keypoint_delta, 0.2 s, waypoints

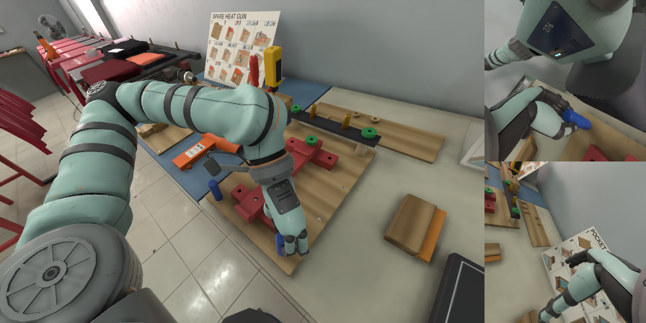R 460 167 90, 0 100 0, 26 0 96, 81, tips 13 -10 103, 18 89 104, 3 90 105. L 21 318 116, 0 100 -3, -42 3 91, 13, tips 12 -27 104, 21 -54 106, 5 -50 104. Base. Head 36 35. Camera 1252, -11 72 68, 99 16 0

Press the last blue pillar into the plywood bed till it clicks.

R500500500t500500500i500500500m500500500 L500504500505500488494501511t503485495i497513496m500501500 B500500500
